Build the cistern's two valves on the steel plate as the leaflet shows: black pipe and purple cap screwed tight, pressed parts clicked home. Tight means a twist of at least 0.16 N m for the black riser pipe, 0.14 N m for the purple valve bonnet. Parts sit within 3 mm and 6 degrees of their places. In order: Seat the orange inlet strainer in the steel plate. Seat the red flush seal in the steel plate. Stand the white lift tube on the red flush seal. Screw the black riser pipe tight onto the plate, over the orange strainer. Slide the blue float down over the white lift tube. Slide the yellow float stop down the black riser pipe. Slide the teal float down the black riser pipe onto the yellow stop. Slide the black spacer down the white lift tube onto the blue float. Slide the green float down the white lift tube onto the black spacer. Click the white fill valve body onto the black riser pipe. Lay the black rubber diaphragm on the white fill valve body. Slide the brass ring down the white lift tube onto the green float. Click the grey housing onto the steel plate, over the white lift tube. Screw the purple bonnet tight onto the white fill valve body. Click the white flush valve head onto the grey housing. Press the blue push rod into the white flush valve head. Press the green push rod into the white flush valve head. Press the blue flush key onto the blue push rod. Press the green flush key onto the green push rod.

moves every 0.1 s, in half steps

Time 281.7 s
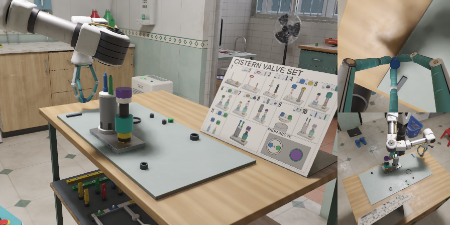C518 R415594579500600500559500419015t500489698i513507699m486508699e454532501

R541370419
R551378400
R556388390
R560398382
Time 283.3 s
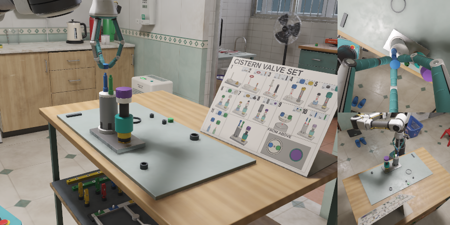C518 R449549515500600500559500419016t500489698i513508699m486508699e437495430

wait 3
R497498499
hold
R497500502
R496502505
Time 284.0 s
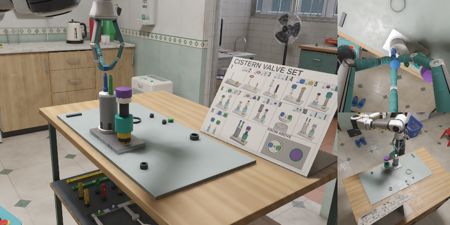C518 R449550515500600499559500419016t500489698i513508699m486508699e436494429

R496506508m518493494
R495508506
R495510503
R496510501
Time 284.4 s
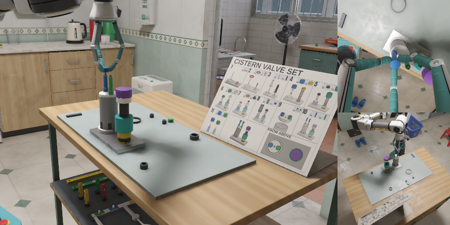C518 R448552516500600499559499419016t500489698i513508699m486509699e437495430

R497510499
R497510499
R497510499
R497510499
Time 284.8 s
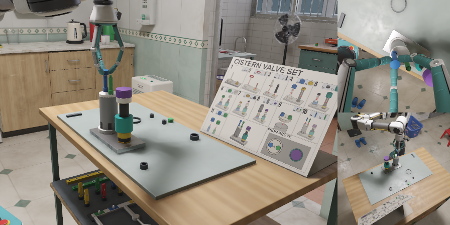C518 R448554516500600499559500419016t500489698i513508699m486509699e437495430

R497510499
hold
R497496499t500508498i483494494m519493493
hold
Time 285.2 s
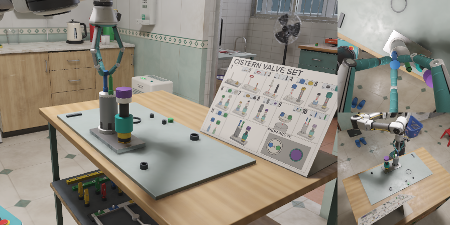C518 R448555516500600499559499419015t500489698i513508699m486509699e436494429

hold
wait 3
R497500499t499511496i479492492m523490491
R497502499t499516494i473489489m528487488
R497506499m529487487
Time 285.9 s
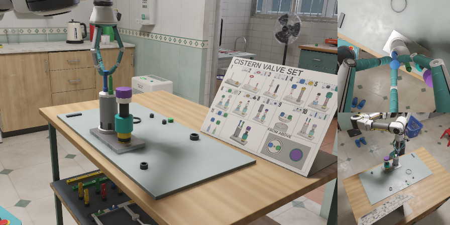C518 R448555516500600499559500419015t500489698i512507699m486509699e436494429

R497510499t499516494i472489489
R497514499t499516494m528487488
R497516499t499516494
R497518499
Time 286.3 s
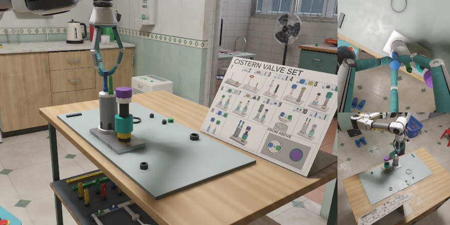C518 R448555516500600500559500419014t500490698i512507699m487509699e436494429

R499498498500500500500
hold
Rt500517493i475485489m525484489
hold
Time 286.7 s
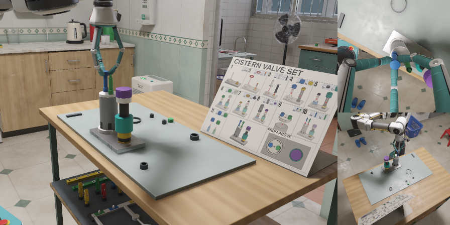C518 R448555516500600500559500419014t500489698i512506699m486508699e436494429

R497500499
hold
Ri475488489
R497496499
R497494499
R497492499
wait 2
Ri476489490m525487490
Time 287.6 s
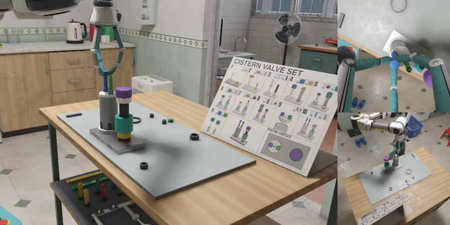C518 R449555516500600500559500419014t500489698i512506699m486508699e436494429

Rt500508497i488494496m512493496
R497494499t500499500i500499500m500499500
Ri501500500m499500500
R496494501t500499500i501501500m499501500
R497492502t500499499i501501499m499501499
